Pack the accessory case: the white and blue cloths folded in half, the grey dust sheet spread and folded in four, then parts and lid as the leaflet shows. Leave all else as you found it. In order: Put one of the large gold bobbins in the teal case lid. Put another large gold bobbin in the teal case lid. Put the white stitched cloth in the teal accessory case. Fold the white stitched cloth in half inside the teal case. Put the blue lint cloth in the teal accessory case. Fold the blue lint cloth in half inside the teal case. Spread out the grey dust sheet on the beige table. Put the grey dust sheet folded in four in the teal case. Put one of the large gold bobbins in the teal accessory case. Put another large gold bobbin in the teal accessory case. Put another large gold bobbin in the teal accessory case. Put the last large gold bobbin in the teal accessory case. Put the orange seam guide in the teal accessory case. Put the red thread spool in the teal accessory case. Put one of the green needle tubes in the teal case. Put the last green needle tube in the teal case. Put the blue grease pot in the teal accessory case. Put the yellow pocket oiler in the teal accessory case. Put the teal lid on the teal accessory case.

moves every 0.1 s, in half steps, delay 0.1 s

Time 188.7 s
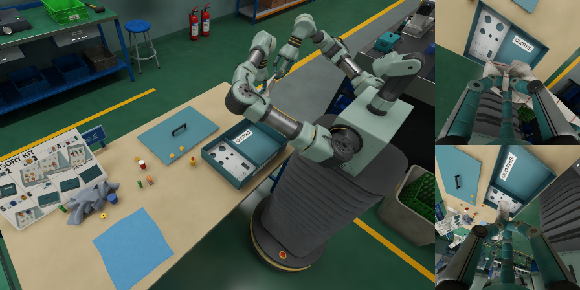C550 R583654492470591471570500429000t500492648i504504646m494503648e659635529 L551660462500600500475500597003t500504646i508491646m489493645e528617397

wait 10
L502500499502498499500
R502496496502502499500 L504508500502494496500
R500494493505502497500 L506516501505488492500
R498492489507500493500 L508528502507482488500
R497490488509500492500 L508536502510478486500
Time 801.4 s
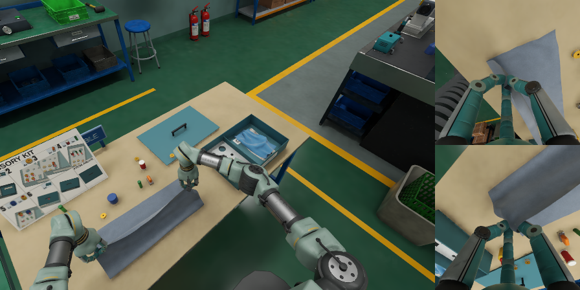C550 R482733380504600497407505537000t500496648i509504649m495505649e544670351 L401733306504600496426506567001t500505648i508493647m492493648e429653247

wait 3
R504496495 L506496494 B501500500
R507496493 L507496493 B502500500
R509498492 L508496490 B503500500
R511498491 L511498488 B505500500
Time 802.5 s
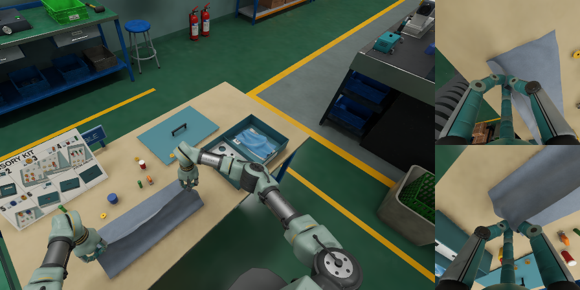C550 R482733380504600497407505537000t500496648i509504649m495505649e545671354 L400733306504600496426506567001t500505648i508493647m492493648e425651246

R521496482 L521496477 B511500500
R522496479 L522496479 B512500500
R524498478 L524498478 B512500500
R524498475497500499500 L524498475499500498500 B513500500
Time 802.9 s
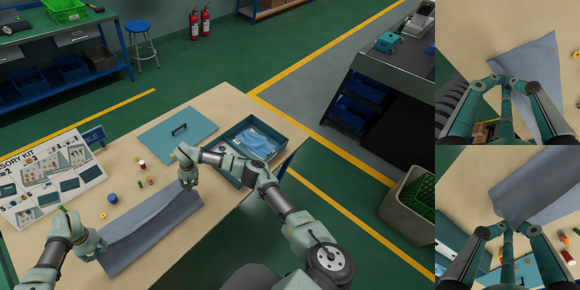C550 R482733380504600497407505537000t500496648i509504649m495505649e546672359 L400733306504600496426506567001t500505648i508493647m492493648e420649245

R528498473 L528498473 B514500500
R528496473 L527496471 B515500500
R529496472 L529498472 B516500500
R529496472 L529496472 B517500501
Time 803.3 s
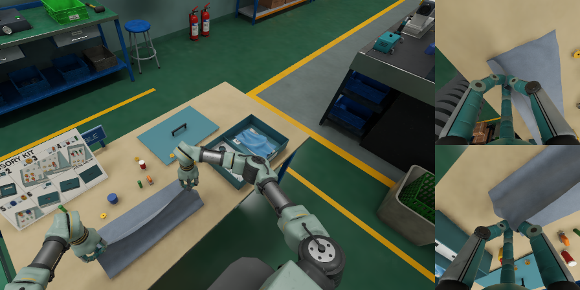C550 R482733380504600496407505537000t500496648i509504649m495505649e548674364 L400733306504600495426506567001t500505648i508493647m492493648e413648244

R530498469 L533496470 B517500501
R532498468 L532496468 B517500500
R533496467 L533498467 B518500500
R534496469 L533498467 B518500500
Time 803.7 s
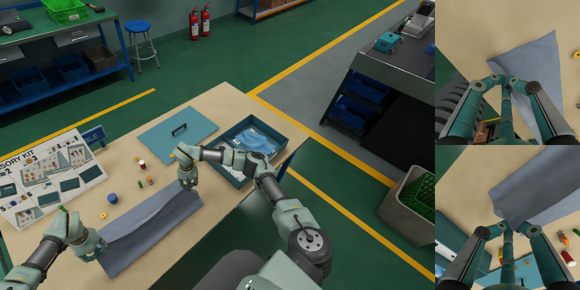C550 R481733380504600496407505537000t500496648i509504649m495505649e549675370 L400733306504600495426506567001t500505648i508493647m492493648e406646243

R532498468 L534498469 B518500500
R533498470 L532498468 B518500500
R533496467 L533496467 B519500500
R534498469 L532498468 B518500500
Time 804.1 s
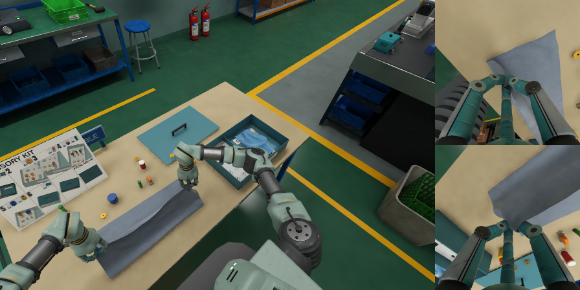C550 R481733380504600496407505536000t500496648i509504649m495505649e549676376 L400733306504600495426506567001t500505648i508493647m492493648e399645244

R533498467 L533498470 B518500500
R532498468 L532498468 B517500500
R532496468 L533496467 B517500500
R531498471 L532496468 B517500500
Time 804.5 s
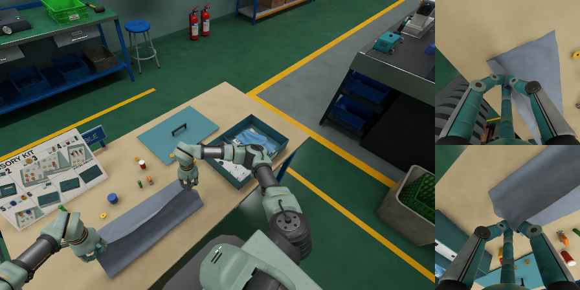C550 R481733380504600496407505536000t500496648i509504649m495505649e550677382 L400733306504600495426506567001t500505648i508493647m492493648e393644244

R531496471 L531496471 B517500500
R528498473 L528498473 B516500500
R528498473 L528498473 B515500500
R526498474 L528498473 B514500500
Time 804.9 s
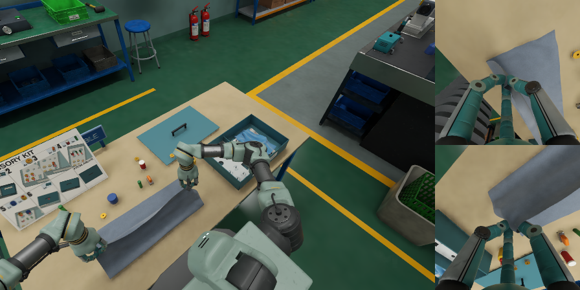C550 R481733380504600496407505536000t500496648i509504649m495505649e549678387 L400733306504600495426506567001t500505648i508493647m492493648e387644245

R526496474 L526496474 B513500500
R524496478 L524498478 B512500500
R522498479500502500500e511514495 L520498480 B511500501
R519498481e510518494 L519498481e498496497 B510500501
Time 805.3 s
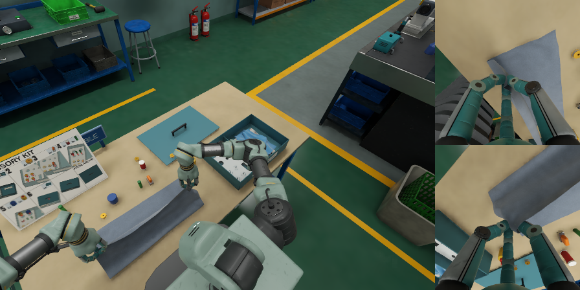C550 R482733380504600496407505537000t500496648i509504649m495505649e549679391 L401733306504600495426506567001t500505648i508493647m492493648e383644246

R517498482e507518493 L517498482 B509500500
R516496485e506512494 L516496485 B508500499
R515498486e505510497 L515498486 B507500500
R511498488e502508496 L513498487 B506500500
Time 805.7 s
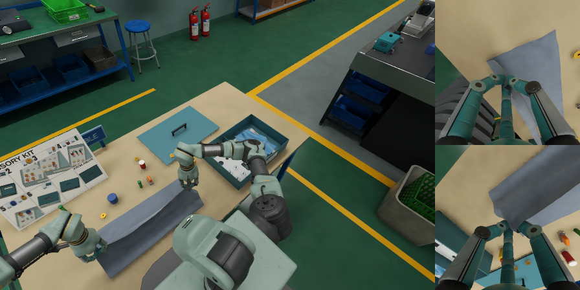C550 R482733380504600496407505537000t500496648i509504649m495505649e549682392 L401733306504600495426507567001t500505648i508493647m492493648e380643247

R510498489e501506497 L510498489 B505500500
Re499504498 L507496493
R506496494 B502500500
L504498495
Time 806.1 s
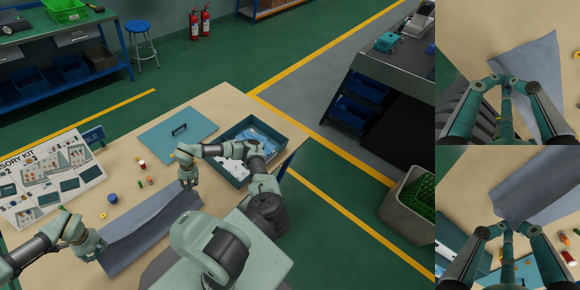C550 R482733380504600496407506537000t500496648i509504649m495505649e548683393 L401733305505600495426507567001t500505648i508493647m492493648e378643248

hold
hold
L502498499
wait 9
L502496499
Re494508502 Le501504502
Re493512504 Le500508500
